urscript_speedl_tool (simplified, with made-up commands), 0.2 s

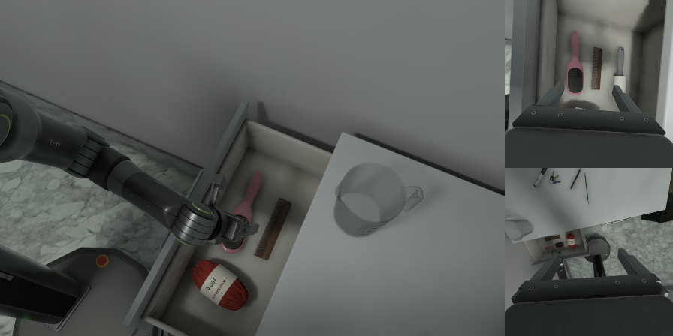R -21 453 -103, 0 100 0, -52 0 -85, 110. L -34 1023 296, 34 89 29, 89 -20 -42, 93. Camera 1219, 1 92 39, 100 -1 0

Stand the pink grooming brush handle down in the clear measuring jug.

right: speedl(in_tool([-0.002, 0.000, -0.001, 0.00, 0.00, 0.00]), a=5)
right: rq_move(0)
left: speedl(in_tool([-0.097, -0.032, 0.200, 0.44, 0.06, 0.04]), a=5)
left: rq_move(40)
